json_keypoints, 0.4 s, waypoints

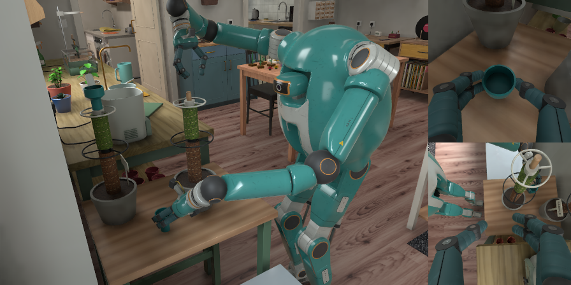R 451 -133 436, -7 42 -91, 99 16 0, 42, tips 0 -30 145, 12 29 146, -12 29 146. L 645 116 60, 49 -61 -63, -79 -62 -1, 47, tips 0 32 145, 12 -33 146, -12 -32 146. Base. Camera 764 943 665, -30 -86 -41, -94 35 -4
{"right": {"points": [458.6, -183.2, 544.9, 420.0, -138.2, 436.1, 481.1, -128.5, 436.0], "thumb": [0.0, -29.7, 145.1], "index": [11.5, 29.5, 146.2], "middle": [-11.5, 29.1, 146.1]}, "left": {"points": [586.9, 189.1, 135.2, 618.6, 95.1, 59.7, 671.6, 136.6, 60.3], "thumb": [0.0, 31.5, 144.6], "index": [11.5, -33.4, 146.2], "middle": [-11.5, -32.3, 146.3]}, "base": [0.0, 0.0, 0.000]}

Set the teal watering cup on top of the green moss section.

{"right": {"points": [458.6, -183.2, 545.0, 419.9, -138.3, 436.1, 481.3, -128.5, 436.1], "thumb": [0.0, -29.5, 145.1], "index": [11.5, 29.8, 146.2], "middle": [-11.5, 28.7, 146.1]}, "left": {"points": [586.8, 188.9, 167.2, 624.4, 99.5, 91.8, 665.7, 131.9, 92.2], "thumb": [0.0, 8.5, 137.6], "index": [11.5, -13.4, 142.2], "middle": [-11.5, -13.3, 142.3]}, "base": [0.0, -0.2, 0.000]}
